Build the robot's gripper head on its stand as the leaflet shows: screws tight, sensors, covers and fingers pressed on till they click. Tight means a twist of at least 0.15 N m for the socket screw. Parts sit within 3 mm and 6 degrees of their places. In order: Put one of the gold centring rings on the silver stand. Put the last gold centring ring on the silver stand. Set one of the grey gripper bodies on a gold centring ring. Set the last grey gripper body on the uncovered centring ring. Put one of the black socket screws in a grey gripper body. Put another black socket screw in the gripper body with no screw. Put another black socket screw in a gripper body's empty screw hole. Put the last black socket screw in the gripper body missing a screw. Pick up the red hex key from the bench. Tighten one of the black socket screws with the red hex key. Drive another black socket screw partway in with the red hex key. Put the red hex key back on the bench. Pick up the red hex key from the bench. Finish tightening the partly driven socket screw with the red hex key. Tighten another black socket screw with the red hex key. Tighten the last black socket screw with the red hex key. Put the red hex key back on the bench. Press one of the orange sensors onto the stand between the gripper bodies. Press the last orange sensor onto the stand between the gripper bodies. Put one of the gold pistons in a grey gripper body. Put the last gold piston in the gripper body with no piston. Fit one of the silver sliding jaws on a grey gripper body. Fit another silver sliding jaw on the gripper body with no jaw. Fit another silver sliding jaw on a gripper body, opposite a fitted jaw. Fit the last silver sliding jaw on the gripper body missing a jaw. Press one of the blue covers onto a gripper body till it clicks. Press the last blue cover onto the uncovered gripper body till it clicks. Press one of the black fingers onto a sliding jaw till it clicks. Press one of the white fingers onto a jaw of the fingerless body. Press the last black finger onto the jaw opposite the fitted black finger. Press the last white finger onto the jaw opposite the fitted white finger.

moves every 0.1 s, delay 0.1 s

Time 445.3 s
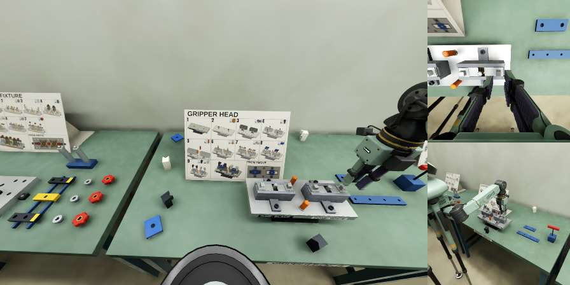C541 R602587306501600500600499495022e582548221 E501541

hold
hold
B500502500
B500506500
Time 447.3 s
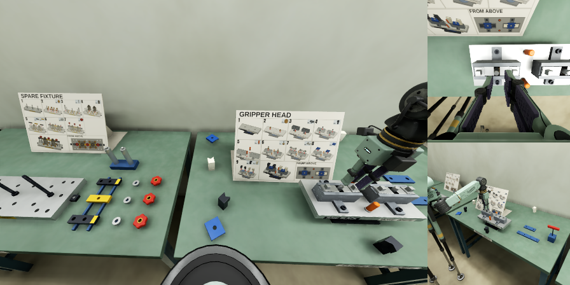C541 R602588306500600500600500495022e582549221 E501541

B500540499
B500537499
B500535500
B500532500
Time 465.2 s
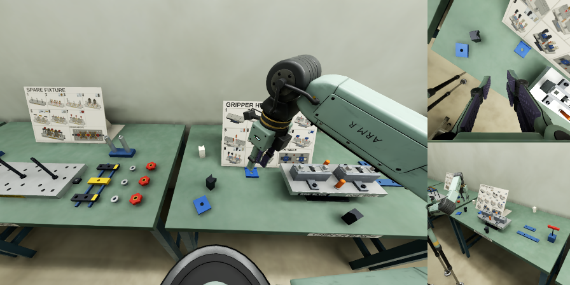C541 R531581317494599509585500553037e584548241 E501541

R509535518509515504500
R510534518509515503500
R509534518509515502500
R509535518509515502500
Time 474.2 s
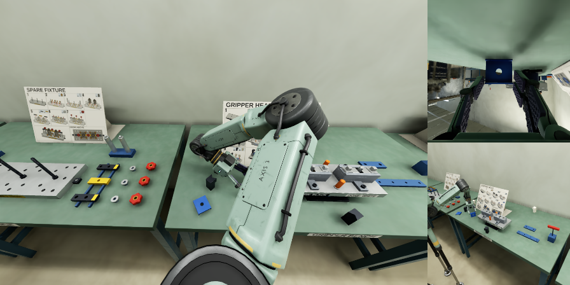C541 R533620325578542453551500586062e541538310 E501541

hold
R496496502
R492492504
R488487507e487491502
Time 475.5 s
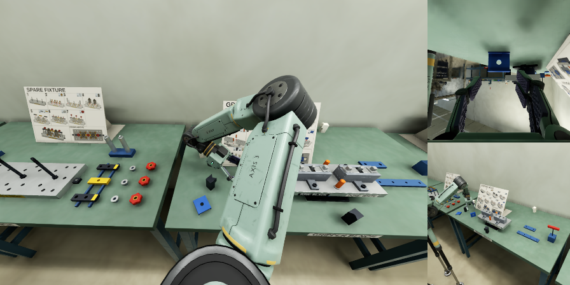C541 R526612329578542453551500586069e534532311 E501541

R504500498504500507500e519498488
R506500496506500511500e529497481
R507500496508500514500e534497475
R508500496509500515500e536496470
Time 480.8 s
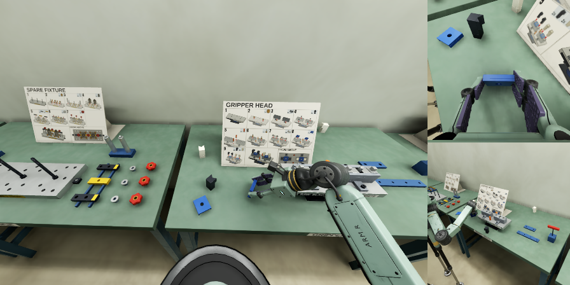C541 R539621321445577532551500586055e582601215 E501541

R500500500500500500490
R500500500500500500490
R500499500
R500496500
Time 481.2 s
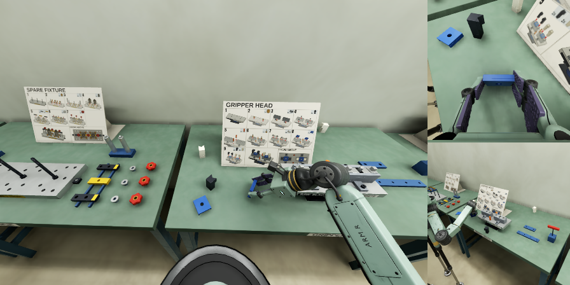C541 R539621321445577532551500586055e582601215 E501541

R500491500
R500485500
R500482500
R500485500
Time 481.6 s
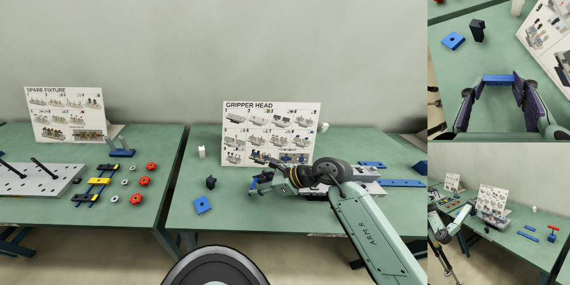C541 R539616321445577532551500586055e583598216 E501541

R500489500
R500495500
hold
hold
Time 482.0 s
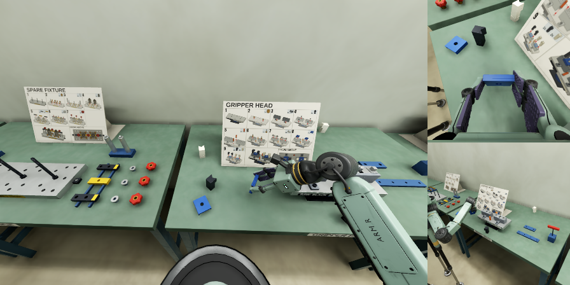C541 R539613321445577532551500586055e583596217 E501541

R500501500498500497500
R499502501496500493500
R498503501494500488500
R498504501492500486500
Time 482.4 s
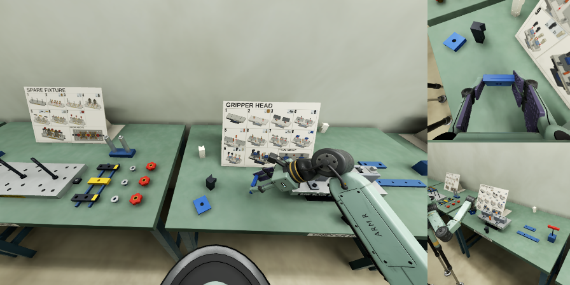C541 R539614321452583528551500586055e585590220 E501541

R498504501491500485500
R498505501491500485500
R498504501491500485500
R498504501491500485500
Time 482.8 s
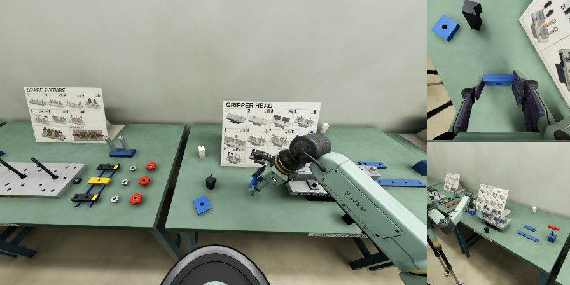C541 R538616322472595516551501586055e588575230 E501541

R498504501491500485500
R497504501491500485500
R497504501492500485500
R498504501492500485500
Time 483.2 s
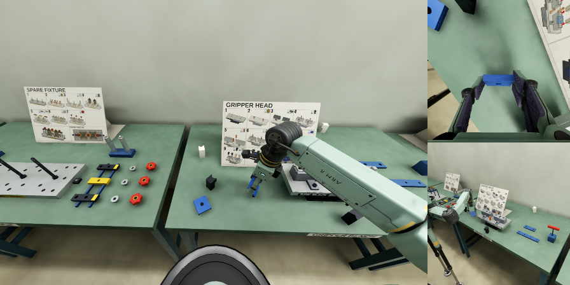C541 R537617322491600504551501586055e588565240 E501541

R498504501491500485500
R498503502491500485500
R498503501491500485500
R498503501491500485500
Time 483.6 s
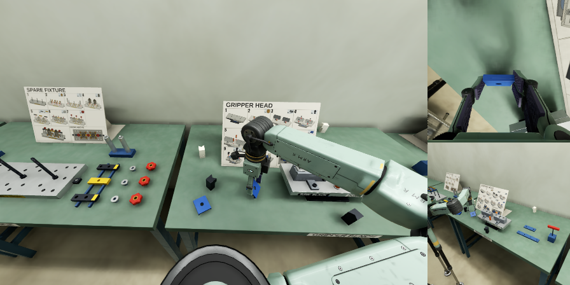C541 R536619323517598489551501586055e583551259 E501541

R498503502492500485500
R498503502492500485500
R498503501491500485500
R497503501491500485500
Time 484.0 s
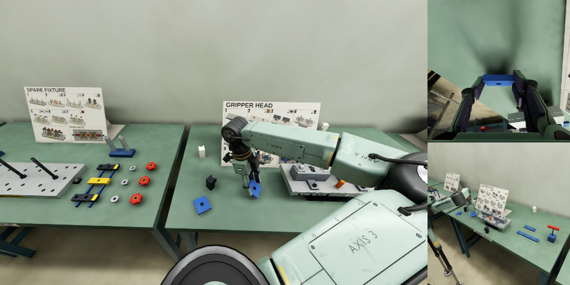C541 R535620323535591478552500586055e577546272 E501541

R498502501493500488500
R499500501496499492500
R499500500498499496500
hold
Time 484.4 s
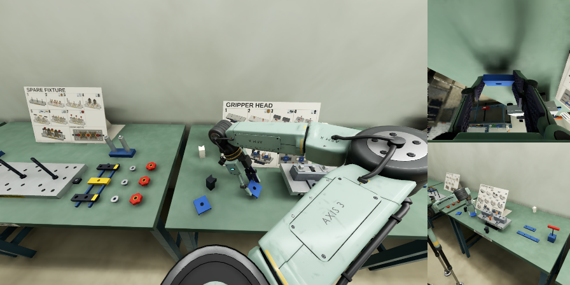C541 R535621324549582471551500586055e569543285 E501541

R500500500
hold
R500500500
R500503500
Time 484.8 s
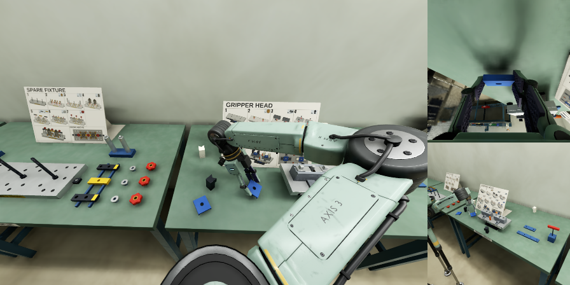C541 R535621324549582471551500586055e569543285 E501541

R500506500
R500507500
R500507500
R500506500
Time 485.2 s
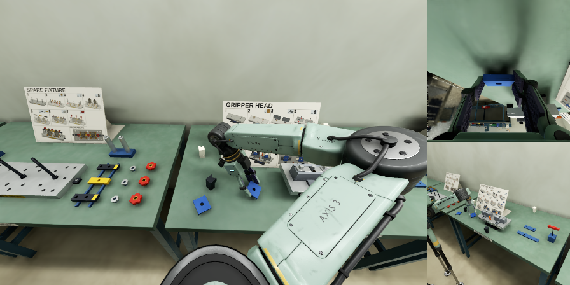C541 R535624324549582471551500586055e570544286 E501541

R500504500500500500514
R500502500
hold
hold
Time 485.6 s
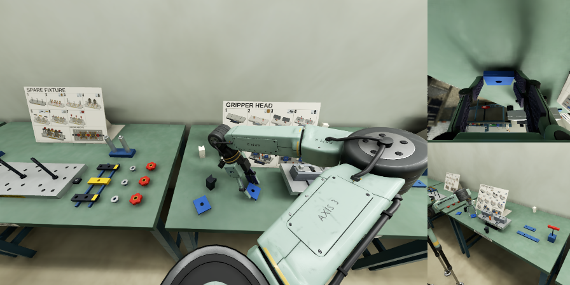C541 R535625324549582470551500586068e570545287 E501541

hold
R498496501
R497492502
R495487503
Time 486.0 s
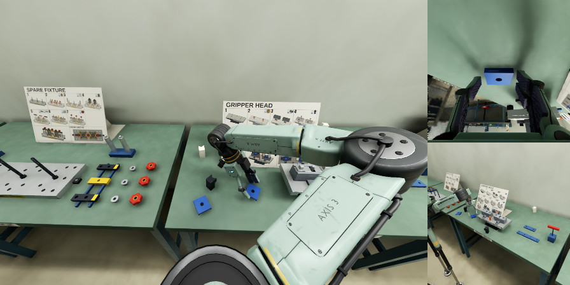C541 R534624324549582471551500586069e570545287 E501541

R493485504
R493484504
R494484504
R495487503
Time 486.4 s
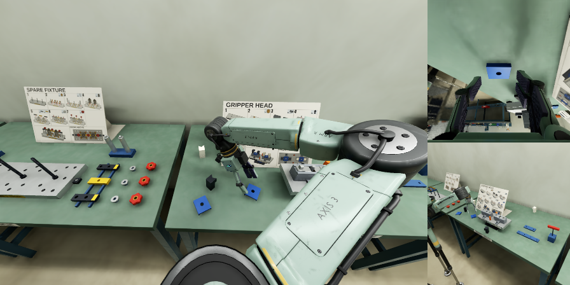C541 R531617326549582471551500586069e567541287 E501541

R496491502
R498496501
hold
hold
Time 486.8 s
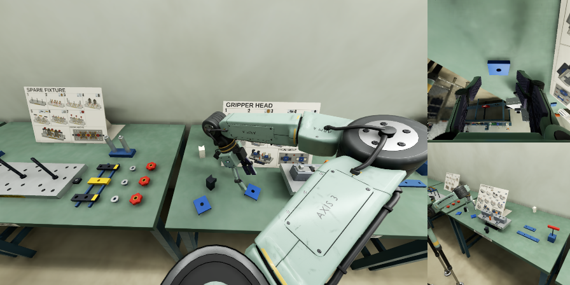C541 R530614326549582471551500586069e566540288 E501541

R501501499500504501497
R501501499501508503497
R502502498503512504500
R502503498504515505500
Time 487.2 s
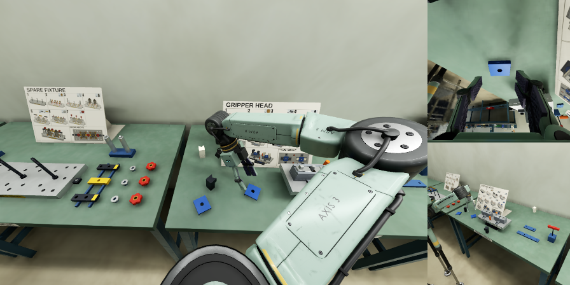C541 R530615326545583468558501582066e567541287 E501541

R502503498504516505500
R503503498504516504500
R503503498505516504500
R502503498505516504500
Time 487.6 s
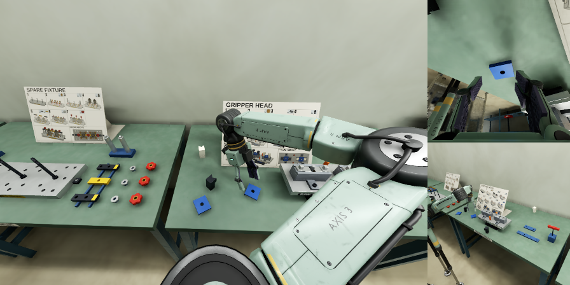C541 R532616325529589464577500563066e572542280 E501541

R502503499505516504500
R503503499505516503500
R503503498506516503500
R502503498506516503500
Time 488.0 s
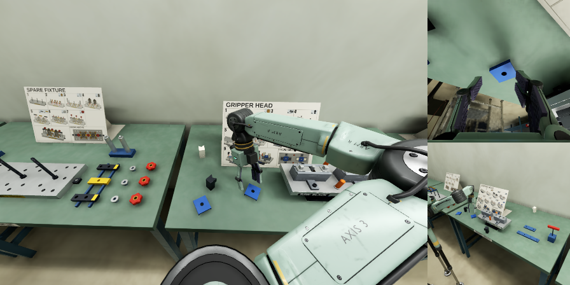C541 R533617324518592465589500546066e575543276 E501541

R502502498506516502500
R503502498506516502500e510510483
R503503498506516502500e513518482
R503503499506516501500
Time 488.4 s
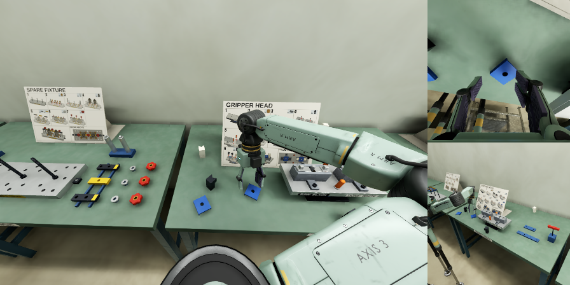C541 R534618324507596471597500523066e578545268 E501541

R503503499506516501500
R502503499506516501500
R502503498506516500500
R503503499506516499500
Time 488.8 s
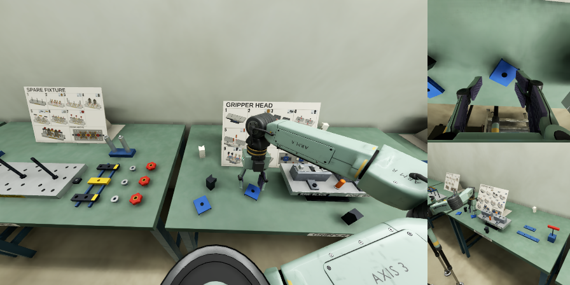C541 R535620323499598480600500496066e582547258 E501541

R504502499506516499500e504502482
R503502498506516499500e507510482
R503503498506515499500e508515483
R503503499506515498500
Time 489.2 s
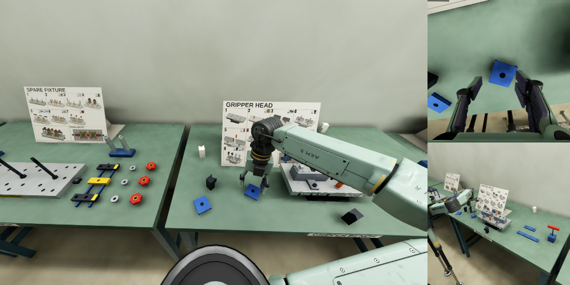C541 R536621322497599489597500475066e583549253 E501541

R503503499506516498500
R503502499506516498500
R503502499505512498500
R502501499503508498500
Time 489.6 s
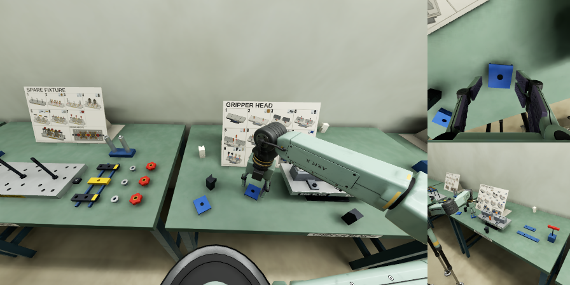C541 R538622322499600499588500452066e584549246 E501541

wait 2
R500500500500500500500
hold
R500501500
R501505500
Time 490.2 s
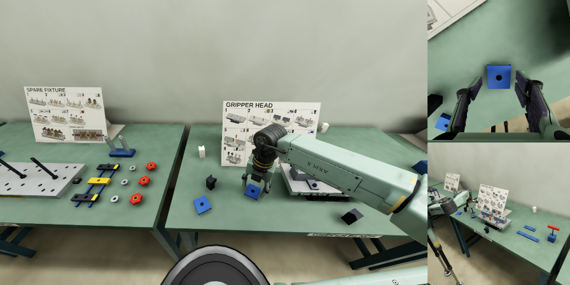C541 R538622322500600500586500449066e584549245 E501541

R501509500e503508501
R500511500
R500511500
R500507500
